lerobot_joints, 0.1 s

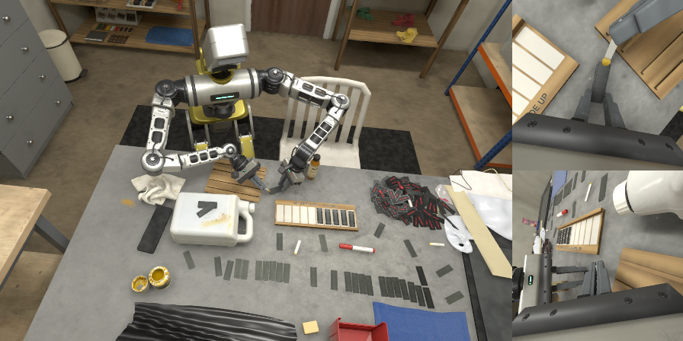R joints 72 22 -97 118 19 -59 121, 419 90 757, 58 56 -59, 11 -77 -63, 1. L joints 75 60 -86 111 -90 67 -33, 413 186 724, 5 -34 -94, -99 -13 0, 23. Torso joints 242. Base. Camera 1090 -158 1848, -56 18 -81, 25 97 4
{"right_j1.pos": 71.9, "right_j2.pos": 21.7, "right_j3.pos": -96.7, "right_j4.pos": 117.8, "right_j5.pos": 19.2, "right_j6.pos": -59.0, "right_j7.pos": 120.8, "right_grip.pos": 1, "left_j1.pos": 74.8, "left_j2.pos": 59.7, "left_j3.pos": -86.1, "left_j4.pos": 111.4, "left_j5.pos": -89.8, "left_j6.pos": 67.3, "left_j7.pos": -33.1, "left_grip.pos": 21, "t1.pos": 241.7, "forward.pos": 0.0, "left.pos": 0.0, "turn_left.pos": 0.0}

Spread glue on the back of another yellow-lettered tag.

{"right_j1.pos": 72.2, "right_j2.pos": 21.0, "right_j3.pos": -96.9, "right_j4.pos": 117.3, "right_j5.pos": 19.9, "right_j6.pos": -60.0, "right_j7.pos": 120.4, "right_grip.pos": 0, "left_j1.pos": 74.8, "left_j2.pos": 59.7, "left_j3.pos": -86.2, "left_j4.pos": 111.3, "left_j5.pos": -89.9, "left_j6.pos": 67.3, "left_j7.pos": -33.2, "left_grip.pos": 0, "t1.pos": 241.5, "forward.pos": -0.1, "left.pos": 0.0, "turn_left.pos": 0.0}
